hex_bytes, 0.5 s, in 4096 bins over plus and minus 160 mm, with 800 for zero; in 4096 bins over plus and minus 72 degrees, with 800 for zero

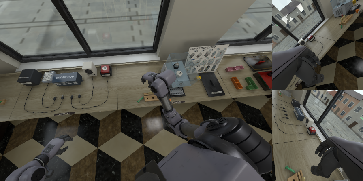R 78 605 309, 0 100 -1, -65 0 76, 39, tips 15 20 124, 23 74 125, 5 74 125, -11 40 66, -27 38 59. L -452 693 -91, 0 100 0, -18 0 -98, 31, tips 15 -24 124, 22 -69 126, 5 -69 125, -13 -70 122, -33 -70 110. Base. Camera 942, 0 92 39, 100 0 0

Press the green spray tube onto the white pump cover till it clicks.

800800800800800800988800800800800800800800800800800800800800800800800800800800800800AFC8008008008008008008008008008008008008008008007EF8F981E
